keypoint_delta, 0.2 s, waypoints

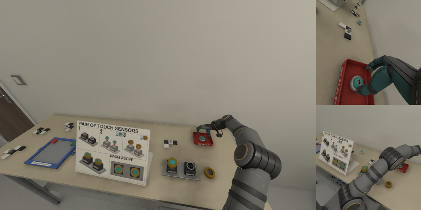R 325 602 522, 0 100 0, -73 0 68, 54, tips 13 6 105, 18 73 106, 3 72 106. Base. Camera 660, 0 55 84, 100 0 0

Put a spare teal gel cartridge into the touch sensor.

R453492507504500498497500503t500500500i499500500m500500500 B500500500
